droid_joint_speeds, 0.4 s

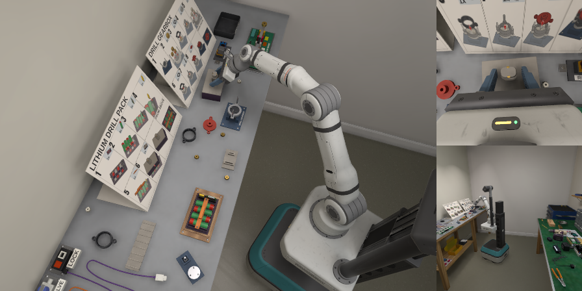R joints 22 38 76 39 45 -70, 769 -182 66, 56 25 -79, 41 -91 0, 53. Torso joints 358. Camera 248 608 1187, 25 -42 -88, -81 -58 5

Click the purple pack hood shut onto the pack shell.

[0.00, 0.00, 0.00, 0.00, 0.00, 0.00, 0.89, 0.000]
